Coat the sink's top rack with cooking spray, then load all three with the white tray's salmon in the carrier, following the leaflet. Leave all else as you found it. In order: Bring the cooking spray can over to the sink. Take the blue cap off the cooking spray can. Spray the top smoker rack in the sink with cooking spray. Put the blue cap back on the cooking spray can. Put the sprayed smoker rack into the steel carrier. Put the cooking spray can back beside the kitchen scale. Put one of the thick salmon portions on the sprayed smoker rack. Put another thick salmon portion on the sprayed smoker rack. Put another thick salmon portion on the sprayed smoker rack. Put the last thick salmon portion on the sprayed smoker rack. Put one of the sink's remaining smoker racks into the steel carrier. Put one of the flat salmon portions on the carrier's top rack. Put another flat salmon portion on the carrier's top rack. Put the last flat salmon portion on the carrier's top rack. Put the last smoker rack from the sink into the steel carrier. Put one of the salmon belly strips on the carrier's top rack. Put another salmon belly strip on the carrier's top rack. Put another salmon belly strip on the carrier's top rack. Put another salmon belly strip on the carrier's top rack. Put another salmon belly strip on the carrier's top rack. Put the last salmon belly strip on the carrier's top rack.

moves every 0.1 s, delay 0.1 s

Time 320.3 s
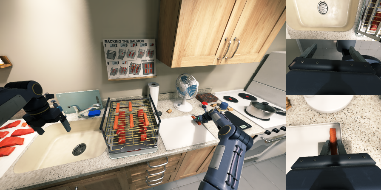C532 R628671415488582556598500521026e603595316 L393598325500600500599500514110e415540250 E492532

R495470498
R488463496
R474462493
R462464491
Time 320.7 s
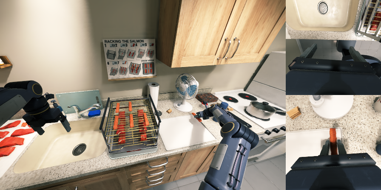C532 R624657414488582556598500521026e601587313 L393598325500600500599500514110e415540250 E492532

R457467490
R456467489
R457467489
R456466490
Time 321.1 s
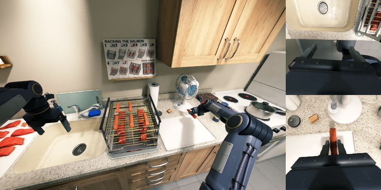C532 R606643410488582556598500521026e594569307 L393598325500600500599500514110e415540250 E492532

R456467490
R456467490
R457467489
R455467489
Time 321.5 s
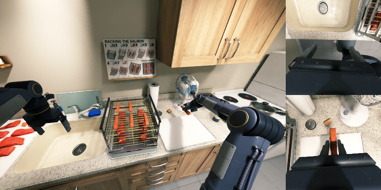C532 R587629406488582556598500521026e585556300 L393598325500600500599500514110e415540250 E492532

R457468490
R457467490
R456467489
R457468490
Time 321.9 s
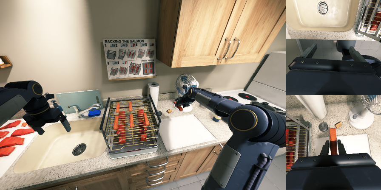C532 R568615401488582556598500521026e576547293 L393598325500600500599500514110e415540250 E492532

R455470492
R453472495
R451476499500501500500
R449479502
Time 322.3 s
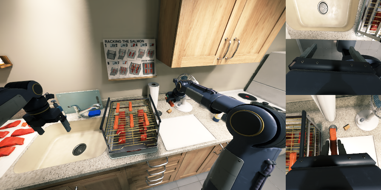C532 R548602399488582556598500521026e570543289 L393598325500600500599500514110e415540250 E492532

R449484505500502500500
R448487508
R447490510500502501500
R448494511500502501500
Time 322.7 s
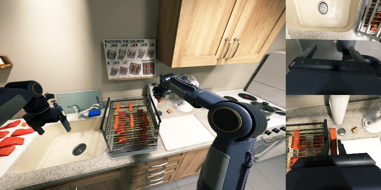C532 R525596402490582556598500518026e561543295 L393598325500600500599500514110e415540250 E492532

R450505510501502500500
R456518508
R465531505
R477539502
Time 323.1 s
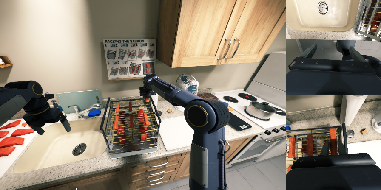C532 R504600406491582557599500515026e548547303 L393598325500600500599500514110e415540250 E492532

R489538500
R497530499
R500520498
R501513498
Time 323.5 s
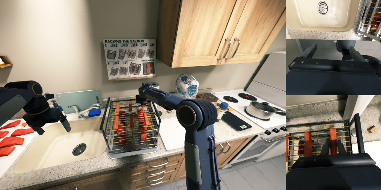C532 R499616407491582557599500515026e543550306 L393598325500600500599500514110e415540250 E492532

R501506499
hold
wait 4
R502499499
hold
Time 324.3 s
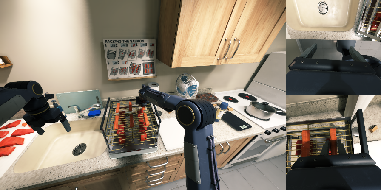C532 R499618407491582557599500516026e542550307 L393598325500600500599500514110e415540250 E492532

hold
hold
R501499498500501500515
hold
R501499499500500500500
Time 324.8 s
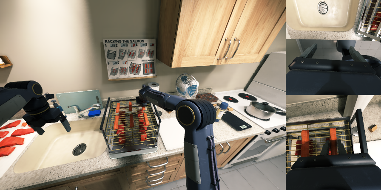C532 R500618406492582557599500515027e542550307 L393598325500600500599500514110e415540250 E492532

hold
hold
hold
R501491497
R502476495
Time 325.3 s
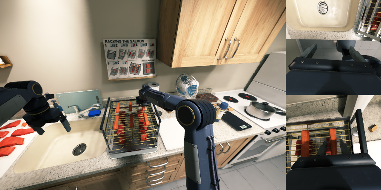C532 R500618407491582557599500515041e542550307 L393598325500600500599500514110e415540250 E492532

R506462491498500500500
R514455487495500499500
R526458483493500499540
R541467480492500499540
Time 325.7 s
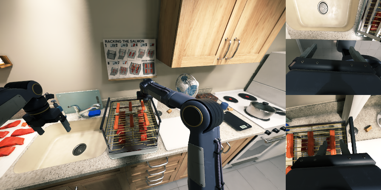C532 R502604403492584554599500515041e545547303 L393598325500600500599500514110e415540250 E492532

R553482479493500499540
R560496479494500499540
R562505479496500499540
R561507479496500500540
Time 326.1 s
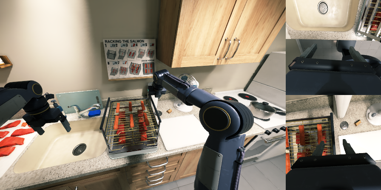C532 R524595395493589545599500515068e557543295 L393598325500600500599500514110e415540250 E492532

R562509478496500500528
R559512478496500499500
R558516477496501499500
R554519476497501499500
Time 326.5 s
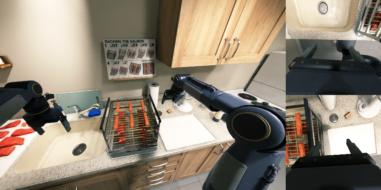C532 R550600386494591540599500515093e568541285 L393598325500600500599500514110e415540250 E492532

R550522475497500499500
R549526474497500499500
R547529474497500500500
R546530474497500500500
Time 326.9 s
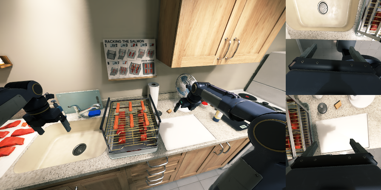C532 R572610376495593536599500515109e574540277 L393598325500600500599500514110e415540250 E492532

R545529474497500499500
R545529474497500499500
R546530474497501499500
R546530474497501500500
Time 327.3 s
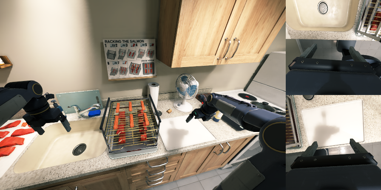C532 R592623365495595532599500515109e577541274 L393598325500600500599500514110e415540250 E492532

R545530474497500500500
R545530473497500499500
R540526476498500499500
R534522480498500499500
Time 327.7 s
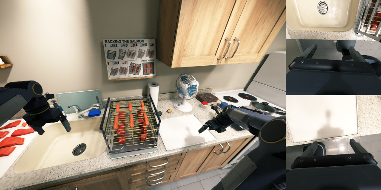C532 R612636354495596528599500515109e581543277 L393598325500600500599500514110e415540250 E492532

R523514487
R510506494
hold
hold
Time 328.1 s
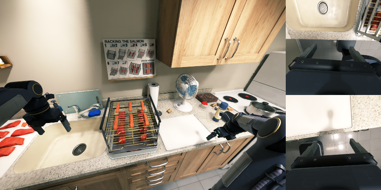C532 R622643348496596526599500515109e584545280 L393598325500600500599500514110e415540250 E492532

hold
hold
hold
R499500499
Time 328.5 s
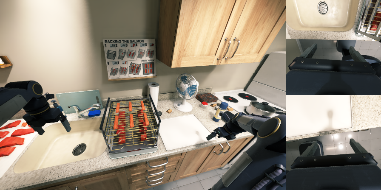C532 R622643348496597526599500515109e584545280 L393598325500600500599500514110e415540250 E492532

hold
R499499499
hold
hold
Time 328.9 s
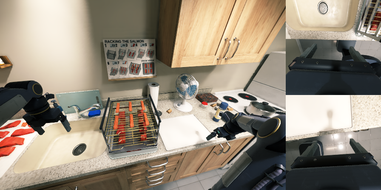C532 R622643348496597526599500515109e584545280 L393598325500600500599500514110e415540250 E492532

done
